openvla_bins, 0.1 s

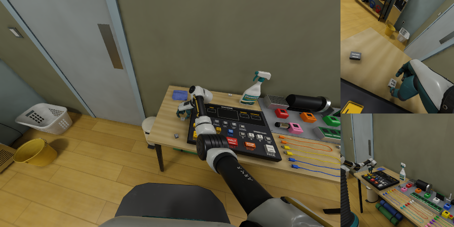R 87 24 806, 0 67 74, -96 -20 18, 21, tips 15 22 124, 16 72 125, 6 44 74, -10 40 66, -22 39 60. Base. Camera 649, 0 -67 -75

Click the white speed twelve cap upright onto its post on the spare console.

128 130 131 128 128 128 41 128 129 128 128 126 128 128 128 128 128 128 128 128 128 128 128 128 128
